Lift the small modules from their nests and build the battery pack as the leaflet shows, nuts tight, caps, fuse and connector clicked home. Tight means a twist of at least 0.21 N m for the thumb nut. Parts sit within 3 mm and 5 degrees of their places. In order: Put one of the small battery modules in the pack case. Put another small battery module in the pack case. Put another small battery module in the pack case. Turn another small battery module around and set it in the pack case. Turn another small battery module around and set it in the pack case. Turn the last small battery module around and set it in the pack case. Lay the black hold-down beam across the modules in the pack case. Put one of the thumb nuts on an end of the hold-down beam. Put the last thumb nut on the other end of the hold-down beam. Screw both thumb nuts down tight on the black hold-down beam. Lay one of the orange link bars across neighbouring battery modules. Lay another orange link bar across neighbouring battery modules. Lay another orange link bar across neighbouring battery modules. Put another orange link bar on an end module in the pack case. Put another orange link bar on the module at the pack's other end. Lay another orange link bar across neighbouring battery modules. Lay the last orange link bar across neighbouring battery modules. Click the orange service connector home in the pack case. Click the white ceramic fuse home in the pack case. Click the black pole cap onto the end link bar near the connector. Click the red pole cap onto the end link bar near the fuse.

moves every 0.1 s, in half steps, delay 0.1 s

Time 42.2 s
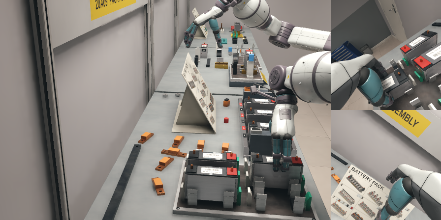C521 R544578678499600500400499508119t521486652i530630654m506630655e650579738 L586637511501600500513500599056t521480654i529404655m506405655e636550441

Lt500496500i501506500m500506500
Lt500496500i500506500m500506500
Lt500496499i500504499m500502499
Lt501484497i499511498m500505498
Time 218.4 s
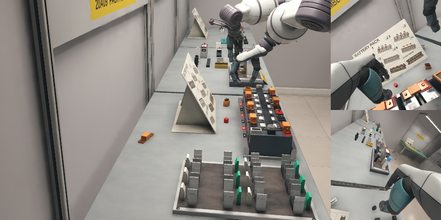C521 R586605727499600500555501584025t521526653i522589654m508554593e675539743 L586617655499600500599501488035t521470653i533415655m509414654e613528540

B511530500
B510525500
B508519499
B505513499
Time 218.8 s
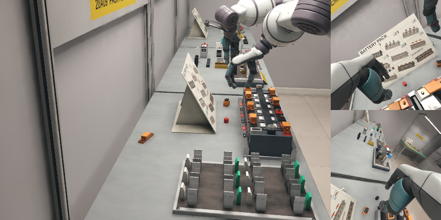C521 R580605715499600500555500584025t521526653i522589654m508554593e669539733 L579617644499600500599501488035t521470653i533415655m509414654e607528529

B502507500
hold
hold
hold
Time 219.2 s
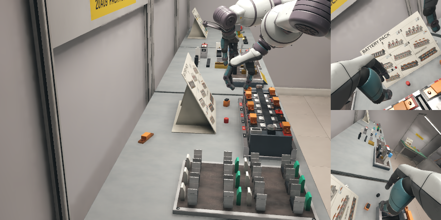C521 R579605713499600500555500584025t521526653i522589654m508554593e668539731 L578617642499600500599501488035t521470653i533415655m509414654e606528528

hold
hold
hold
hold
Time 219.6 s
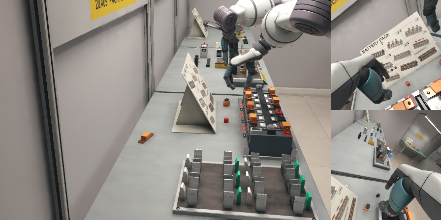C521 R579605713499600500555501584025t521526653i522589654m508554593e668539731 L578617642499600500599501488035t521470653i533415655m509414654e606528528

hold
L496474496
L487448489500502500500t500501500i500498500m500499500
L465424467500504500500t500505500i500495500m500495500e518472452
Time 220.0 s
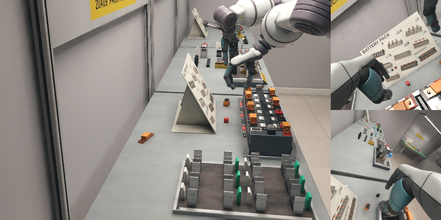C521 R579605714499600500555501584025t521526653i522589654m508554593e668539731 L578613642499600500599501487035t521470653i533415655m509414654e607526526

L443420447500506500500e518476432
L420428430500508500500t500503500e515490420
L404446426500510500500e509508421
L390466429500512498500e502524432
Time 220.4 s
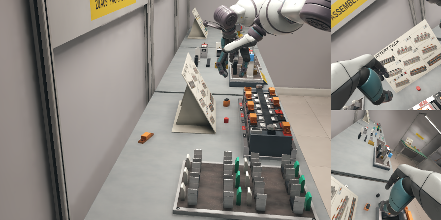C521 R579605713499600500555501584025t521526653i522589654m508554593e668539731 L565598630499600500598501482044t521474653i533410655m509410654e610524510

L382480436500512500500e498530446
L377494444500510500500e491536465
L376502452500510500500e486540479
L372510460500510500500e480546498
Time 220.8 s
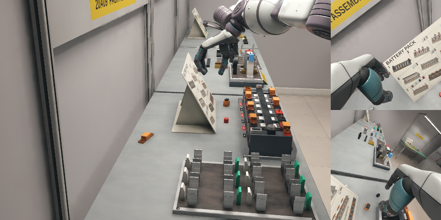C521 R579605713499600500555501584025t521526653i522589654m508554593e668539731 L540595617500600500597500474044t521474653i533410655m509410654e609531502

L371520467500510502500e477546512
L369530475500510502500e474552524
L370538483500510502500e469558541
L373548491500508502500e467564557
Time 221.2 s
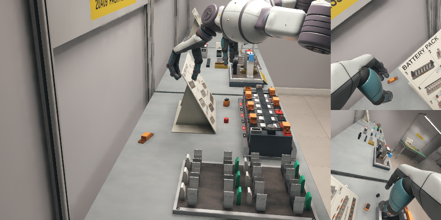C521 R579605713499600500555500584025t521526653i522589654m508554593e668539731 L513599610501600499594499467044t521474653i533410655m509410654e603542508

L377558496500508502500e466570571
L386572501500506504500e468578577
L396586505500506504500e473584583
L418604507e480582576
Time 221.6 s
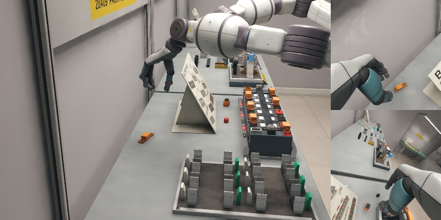C521 R579605713499600500555500584025t521526653i522589654m508554593e668539731 L488612608501600499592499461044t521474653i533410655m509410654e596558524

L442618507500504504500e485582561
L470630506e491580533
L490626505e493564515
L500602504
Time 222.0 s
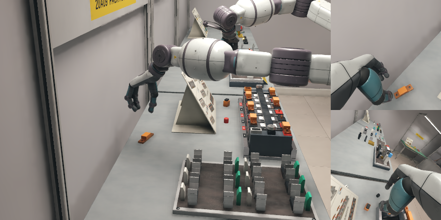C521 R579605713499600500555501584025t521526653i522589654m508554593e668539731 L477636609500600499591499459044t521474653i533410655m509410654e594574533

L502568504
L502536504
hold
L500500502
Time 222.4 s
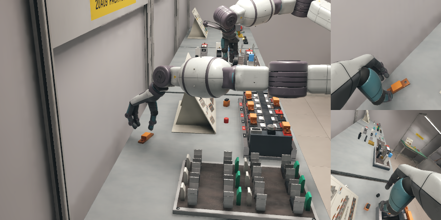C521 R579605713499600500555501584025t521526653i522589654m508554593e668539731 L477649609499600499591500459044t521474653i533410655m509410654e594579534

hold
hold
hold
L505514510500500498500t500499500i500501500
L510528519t501495499i500503499m500502499
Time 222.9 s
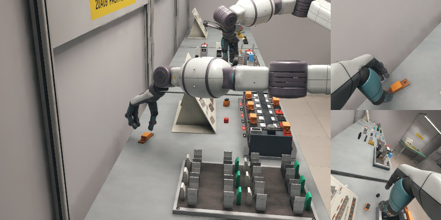C521 R579605713499600500555501584025t521526653i522589654m508554593e668539731 L477649609499600499591500459044t521474653i533410655m509410654e594580534

L512540525t500498500i500502500m500501500
L508540519t500498500i500502500
L505542510t500494499i500504499m500503499
L500538502t500500501i500502500m500501500
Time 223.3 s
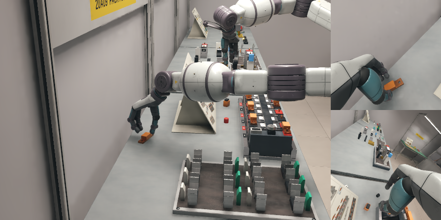C521 R579605713499600500555501584025t521526653i522589654m508554593e668539731 L479657614500600499591499459039t521471653i533413655m509411654e594584537

L500526500t500498500i500504500m500504500
L500510500t500498501
Lt500495500i500505500m500504500
Lt500496500i500504500m500504500
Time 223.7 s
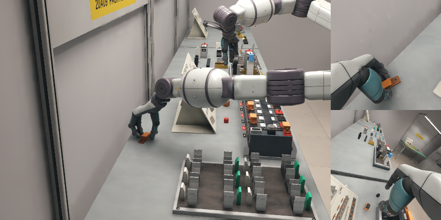C521 R579605713499600500555501584025t521526653i522589654m508554593e668539731 L479662613500600499591499459031t522468653i533417654m509415654e595586538

Lt500495500i500504500m500504500
Lt500496500i500505500m500504500
Lt500499500i500499500m500504500
Lt500501500m500504501
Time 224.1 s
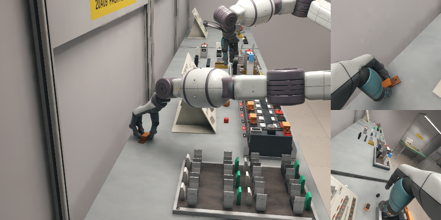C521 R579605713499600500555501584025t521526653i522589654m508554593e668539731 L479661614500600499591500459023t522464654i534421655m509420654e595586538

Lt500498499i500502499m500499500
Lt500491498i500506499m500502499
Lt501485496i499508498m500505497
Lt501482495i499509498m500507497
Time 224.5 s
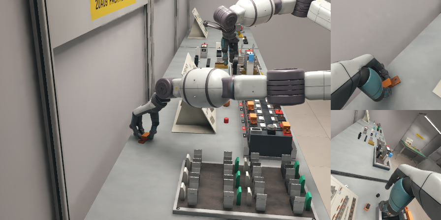C521 R579605713499600500555501584025t521526653i522589654m508554593e668539731 L479662613500600499591500459021t521462653i534422654m509421654e595586538

hold
hold
L500478500t502484496e498482498
L500452500e498466494
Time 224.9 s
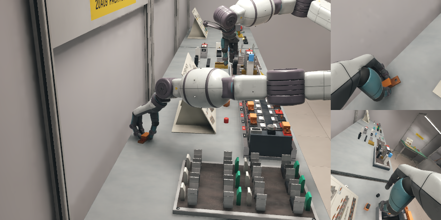C521 R578605713499600500555501584025t521526653i522589654m508554593e668539731 L479661614500600499591499459020t521462653i534422655m509421654e595585537

L502412500e497448486
L508384497e500436476
L519366492e503420460
L535364487500498500500e507410445
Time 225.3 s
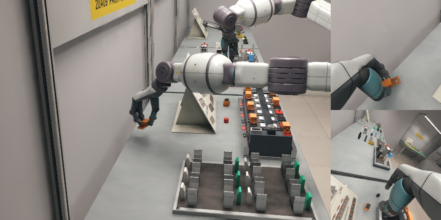C521 R578605713499600500555501584025t521526653i522589654m508554593e668539731 L481639613500600499591500459020t521462653i534422655m509421654e594572532

L554372479500496498500e514408427
L572380476500496498500e521412416
L588396473500496498500e527416411
L600404472500494498500e533420411
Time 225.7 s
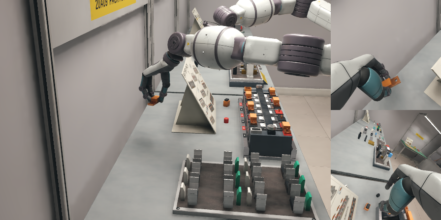C521 R579605713499600500555501584025t521526653i522589654m508554593e668539731 L495614608499600499592501462020t521462653i534422655m509421654e598553515

L612418473500494498500e535426417
L620430476500494496500e541434418
L625440480500492496500e540440430
L631452483500492496500e543446434
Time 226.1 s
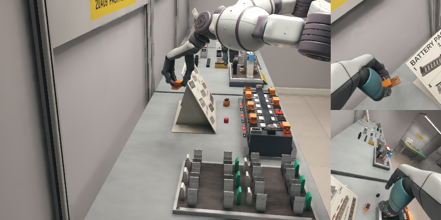C521 R579605713499600500555501584025t521526653i522589654m508554593e668539731 L519599603499600499594501467020t521462653i534422655m509421654e607538497

L636464489500492496500e541452442
L638474493498492496500t503484495i498509497m499507497e538456455
L638484499498492496500e533462465
L639492505500492498500e530464475
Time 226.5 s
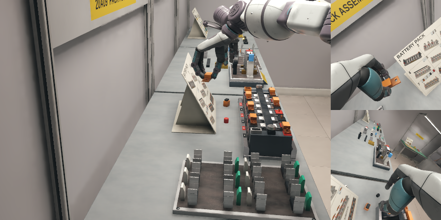C521 R579605713499600500555501584025t521526653i522589654m508554593e668539731 L548593602499600500596501472020t522462653i534422655m509421654e615529486

L639500510500492498500e513492483
L640510516498492496500e500504496
L636522523498492496500e497492514
L633532529500492496500e498478528
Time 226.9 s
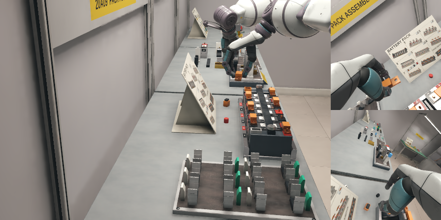C521 R579605713499600500555501584025t521526653i522589654m508554593e668539731 L577594605499600500598501478020t522462653i533422655m509421654e617527485

L631542533500492496500e492478545
L625554536498492496500e483482562
L615570537498492498500e474492578
L605586535500494498500e469504587
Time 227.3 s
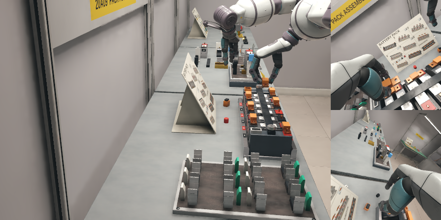C521 R579605713499600500555501584025t521526653i522589654m508554593e668539731 L603605612499600500599501484020t522462653i533422655m509421654e614523496

L585600531500496496500e463522589
L564606525500496496500e461536586
L537594515e467540563
L517568507
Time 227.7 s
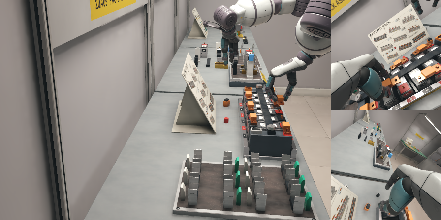C521 R579605713499600500555501584025t521526653i522589654m508554593e668539731 L617626617500600499599500487020t522462653i533422655m509421654e607529513

L504534502
hold
hold
L502498500
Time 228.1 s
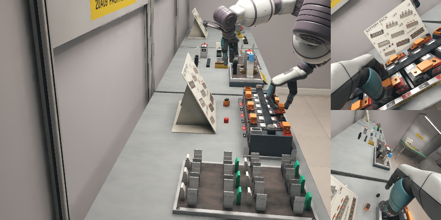C521 R579605713499600500555501584025t521526653i522589654m508554593e668539731 L618631617501600499599499487020t522462653i533422655m509421654e605532515

hold
L500500498502502500500
L500500498504502502500
L500502496506502501500
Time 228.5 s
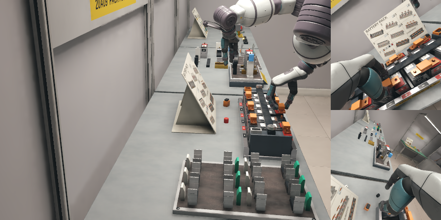C521 R579605713499600500555501584025t521526653i522589654m508554593e668539731 L618631617500600501599500486020t522462653i533422655m509421654e605533514

L500502496506502501500
L502500496506502501500
L502500496
L500504498502502500500
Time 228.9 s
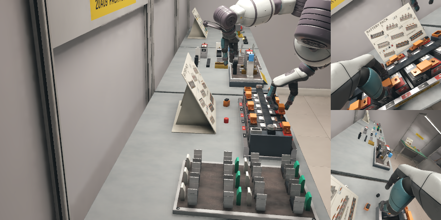C521 R579605713499600500555501584025t521526653i522589654m508554593e668539731 L618631616499600505599501485020t522462653i533422655m509421654e605534511

L500508500
L500510500
L500512500
L500512500
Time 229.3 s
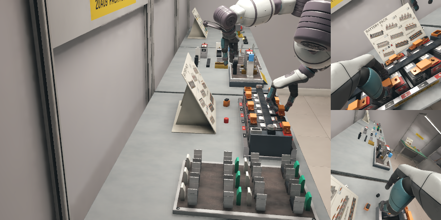C521 R579605713499600500555501584025t521526653i522589654m508554593e668539731 L618633616500600505599501484020t522462653i533422655m509421654e604536511

L500510500
L500510500
L502510500t502485496i499510497m500506498e499502506
L502510500e498502504
